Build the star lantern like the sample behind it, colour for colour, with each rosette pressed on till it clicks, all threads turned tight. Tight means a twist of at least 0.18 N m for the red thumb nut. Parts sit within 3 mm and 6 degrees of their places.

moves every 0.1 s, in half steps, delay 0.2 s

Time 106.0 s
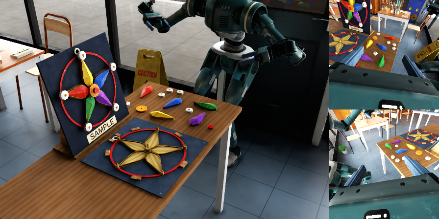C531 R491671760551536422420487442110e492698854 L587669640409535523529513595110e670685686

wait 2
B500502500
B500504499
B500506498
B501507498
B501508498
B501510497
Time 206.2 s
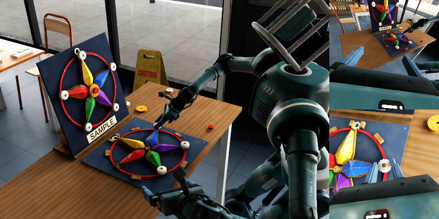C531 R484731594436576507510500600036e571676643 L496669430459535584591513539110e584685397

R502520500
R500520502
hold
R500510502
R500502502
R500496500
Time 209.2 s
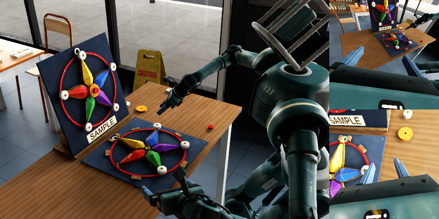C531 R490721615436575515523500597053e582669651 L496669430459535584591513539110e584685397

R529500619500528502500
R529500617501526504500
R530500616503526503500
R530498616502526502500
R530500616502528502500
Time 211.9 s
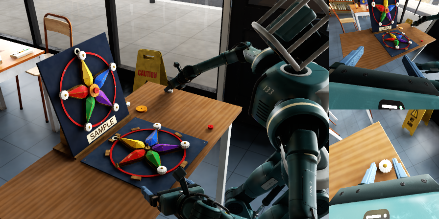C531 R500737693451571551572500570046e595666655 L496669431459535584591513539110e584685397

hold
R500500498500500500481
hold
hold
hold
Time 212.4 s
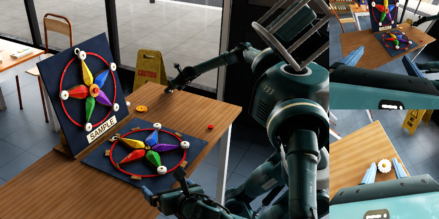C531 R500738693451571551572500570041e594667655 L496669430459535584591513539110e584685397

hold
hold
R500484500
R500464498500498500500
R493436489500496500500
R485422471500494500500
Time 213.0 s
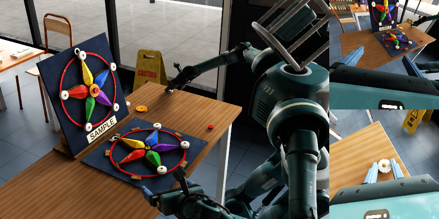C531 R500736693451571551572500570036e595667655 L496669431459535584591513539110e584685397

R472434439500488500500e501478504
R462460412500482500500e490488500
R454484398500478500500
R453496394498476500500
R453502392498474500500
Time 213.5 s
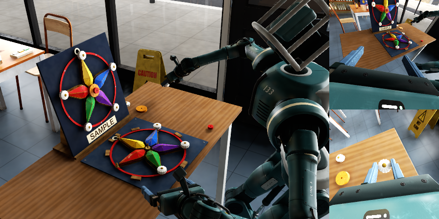C531 R494721679446571545564500577036e596661656 L496669430459535584591513539110e584685397

R453502392500474500500
R453500392500476500500
R453500392500476500500
R453500392500476500500e453514482
R453500392500476500500e448512479
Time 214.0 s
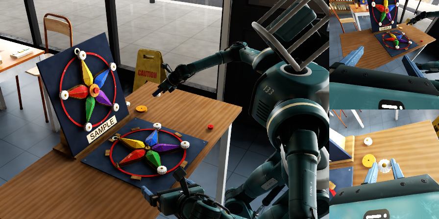C531 R482721650437571532545500589036e588665654 L496669431459535584591513539110e584685397

R453498392498474500500e450514477
R454500389498474500500e446516471
R455500391500476500500e443512468
R455500393500476500500
R455500391500476500500
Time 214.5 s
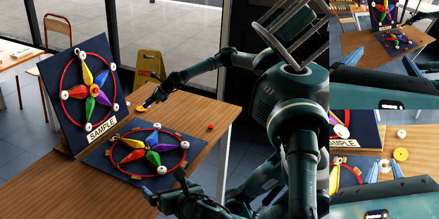C531 R470721622431571517524500597036e575669648 L496669431459535584591513539110e584685397

R455500391500476500500
R455500391500474500500
R455500393498476502500
R454504398498480502500
R454512406500484500500e445506437
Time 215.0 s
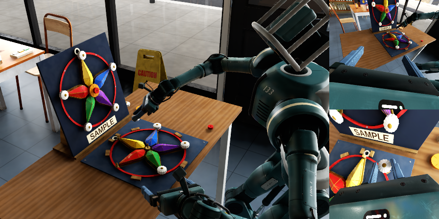C531 R458721593430571501502500600036e559673636 L496669430459535584591513539110e584685397

R461520435
R472524467500496500500
R485520489
R493510497
R496504501
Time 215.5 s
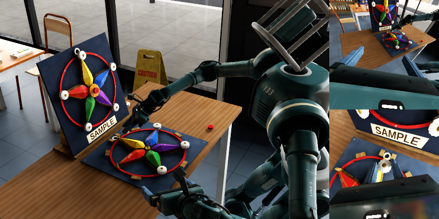C531 R448725576430571494492500600036e548676622 L496669430459535584591513539110e584685397

hold
hold
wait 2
R496502499
R487502499
R475504498
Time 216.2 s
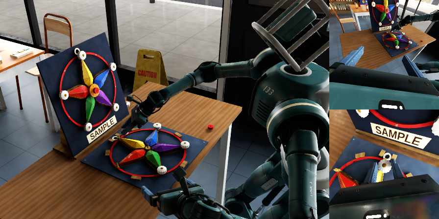C531 R447726576430571494492500600036e547676621 L496669430459535584591513539110e584685397

R465506500
R471512498
R482514500
R494516499
R498514498
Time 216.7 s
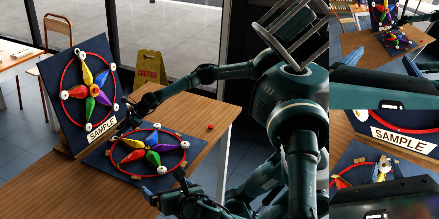C531 R441728575430571494492500600036e544677616 L496669430459535584591513540110e584685397

R500510500
R500506502
R500504502
hold
hold
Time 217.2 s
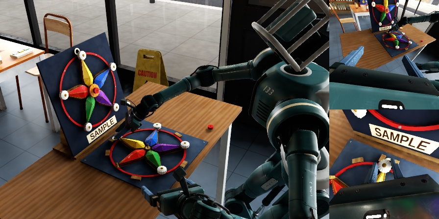C531 R440731575430571494492500600036e544678614 L496669430459535584591513539110e584685397

R500506500
R500512500
R502516500
R502520500
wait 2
R500510502
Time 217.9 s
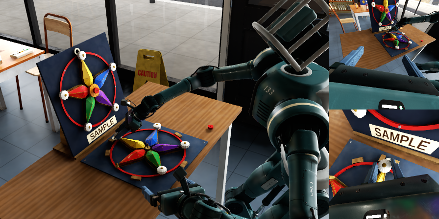C531 R440731575429570494492500600036e544679614 L497669430459535584591513539110e584685397

R502500502
R502496500
R500492500
R500490500
hold
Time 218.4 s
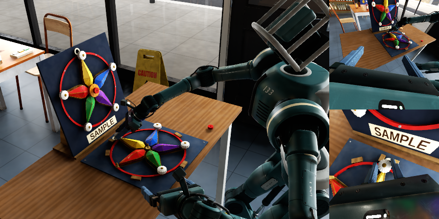C531 R440731575430571494492500600036e544678614 L496669430459535584591513539110e584685397

hold
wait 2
R500502500
R500506500
R500506500
R500504500500500500511
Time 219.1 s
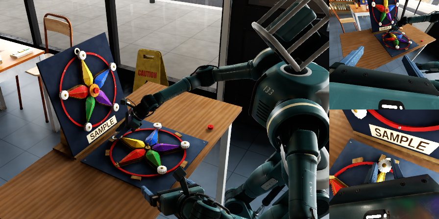C531 R440730575430571494492500600036e544678614 L496669430459535584591513539110e584685397

hold
hold
hold
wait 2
R500486500
R505470503
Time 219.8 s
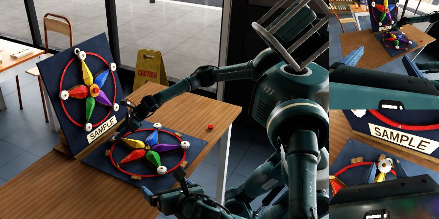C531 R440731575430571494492500600047e544678614 L496669430459535584591513539110e584685397

R524454515500504500500
R548452530500508500526
R565464553500514500500e545482574
R573486570498520500500e554490574
R567500587500524500500e558496567
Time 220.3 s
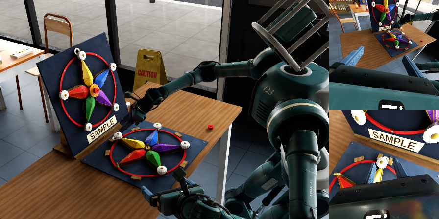C531 R447722580429571497496500600052e547675621 L496669430459535584591513539110e584685397

R557504598500526500500e556498557
R546502604500526500500e555492551
R538500606500524500500e551488546
R533500609500524500500
R529502610500524500500
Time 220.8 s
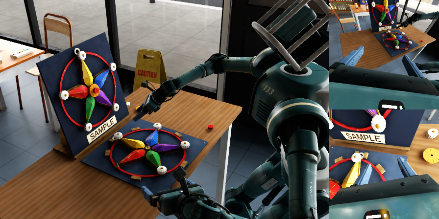C531 R462721604430570512517500598073e561673637 L496669430459535584591513539110e584685397

R527504609500524500500
R523506610500524500500
R513522602500522500500
R501536586500516500500
R491540551500510500500
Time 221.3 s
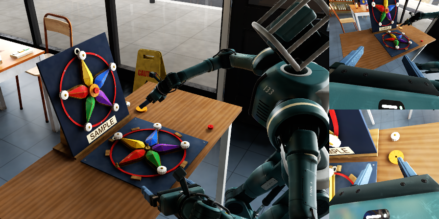C531 R469722632434570527538501592073e573671646 L496669430459535584591513539110e584685397

R488530521e486506491
R491518504
R495508503
hold
hold
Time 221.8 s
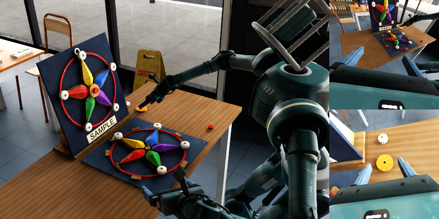C531 R467730642436570531544501590073e572673645 L496669430459535584591513539110e584685397

hold
R500502500
hold
R500500500
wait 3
R494504501
R487510505502500498500
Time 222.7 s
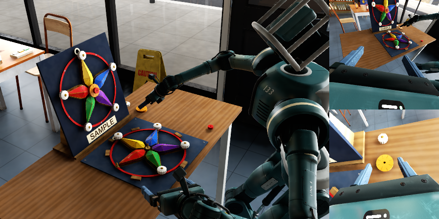C531 R467730642436570531544501590073e572673645 L496669430459535584591513539110e585685397

R481520506
R479528509502500500493
R487528505
R495520503
R500512500
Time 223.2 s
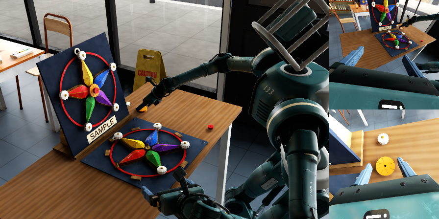C531 R463735644436571531544500590067e569675643 L496669430459535584591513539110e585685397

R500508500
hold
hold
R500500500500500500487
hold
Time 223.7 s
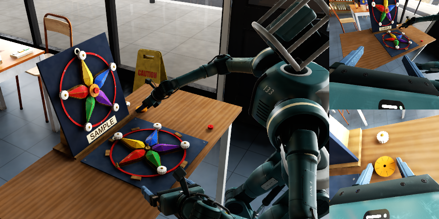C531 R463737644436570531544499590066e568676641 L496669430459535584591513539110e585685397

hold
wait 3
R500484500
R502464500
R502432489
R506416474
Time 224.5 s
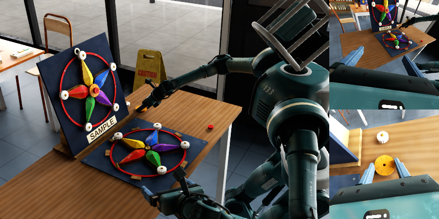C531 R463736644436571531544499590055e568676642 L496669431459535584591513539110e585685397

R516426443
R526454414500498498500e499484504
R531480394500496498500e493494497
R532494390500494500500
R532502388500486500500
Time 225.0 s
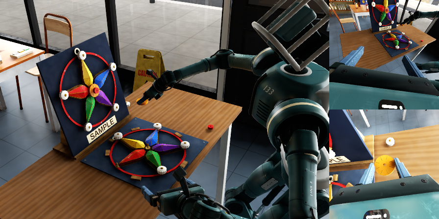C531 R466720632436571531543499590055e570670645 L496669431459535584591513539110e585685397

R530500387498478500500
R531500384498472500500
R533500384500472500500e483506487
R533500384500472500500
R532498386500472500500
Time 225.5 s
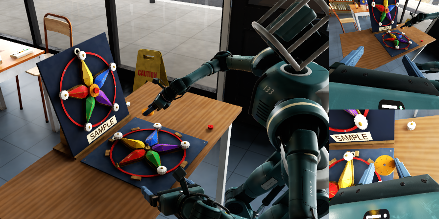C531 R475719603432570521529500596055e567673642 L496669430459535584591513539110e585685397

R534500386500472498500
R534502386500472498500
R532502386500472500500e465514463
R527506391500476500500e462512457
R514510417498484500500
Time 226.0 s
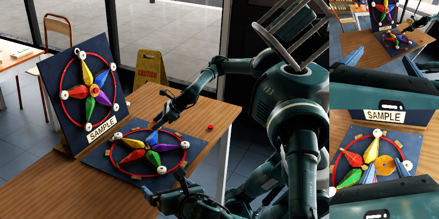C531 R484719573430571504505499600055e560676636 L496669431459535584591513539110e584685397

R503518448
R497518478
R497510495
R498504500
hold
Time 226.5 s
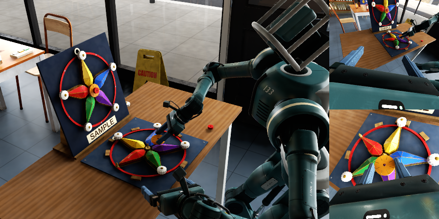C531 R487722555430571495493500600055e554680627 L496669430459535584591513539110e584685397

hold
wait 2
R496500501
R490500500
R483500498
R479502499
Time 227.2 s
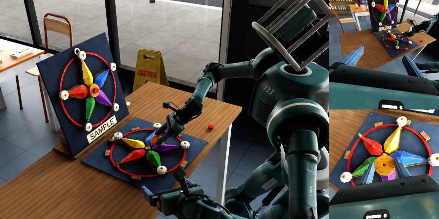C531 R487723555429571495493500600055e554680627 L496669430459535584591513539110e584685397

R477502499
R475502499
R473502498
R473504498
R477506499
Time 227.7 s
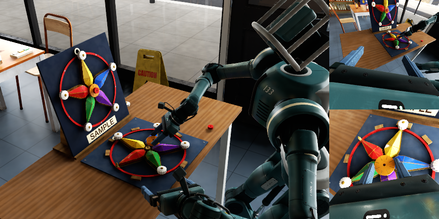C531 R481723554430571495493500600055e552680625 L496669431459535584591513539110e584685397

R482510500
R489516498
R496522499
R500524500
R500524502
